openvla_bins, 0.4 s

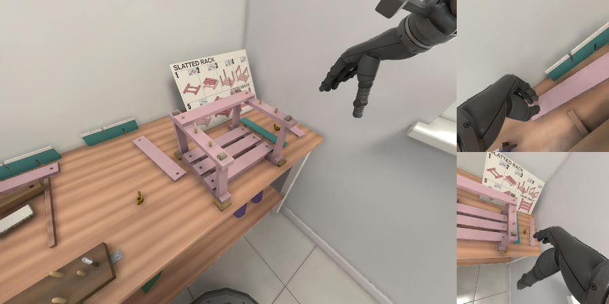R 252 -122 376, -3 70 71, -17 -71 69, 96, tips 15 -12 123, 21 106 124, 4 106 125, -13 107 122, -28 104 102. L -797 126 444, -3 70 72, 60 59 -55, 9, tips 15 -35 125, 21 -59 125, 4 -59 126, -12 -59 122, -27 -61 110. Base. Camera 1262, 3 -70 -71

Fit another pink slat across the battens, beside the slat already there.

128 128 128 128 128 128 255 128 128 128 128 128 128 128 128 128 128 128 128 128 128 128 138 122 135 130 127 129 93 128 139 128 128 117 128 128 118 128 128 117 128 128 120 128 128 128 128
